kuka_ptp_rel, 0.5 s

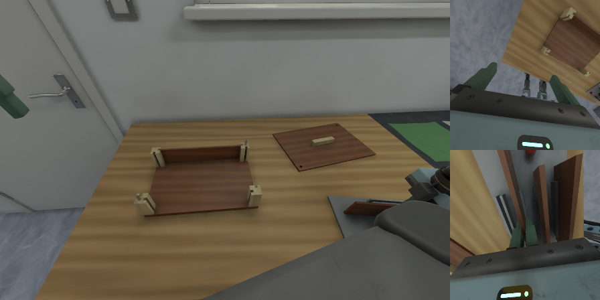R joints 114 121 -99 125 -95 81 -63, 219 -560 51, -1 0 -100, -92 38 1, 6. L joints 143 43 -80 95 -65 116 -121, 454 240 374, 0 0 -100, 0 -100 0, 110. Torso joints 417. Base. Head -18 45. Camera 185 -25 487, 67 -22 -71, -31 -95 0

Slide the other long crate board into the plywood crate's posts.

R: PTP_REL {A1 0.14, A2 0.81, A3 6.51, A4 0.75, A5 3.73, A6 5.32, A7 -0.37}
R: GRIP(0.4)
L: PTP_REL {A1 0.31, A2 -0.07, A3 0.12, A4 -0.16, A5 0.11, A6 0.21, A7 0.02}
SET_torso({t1 -1.6})
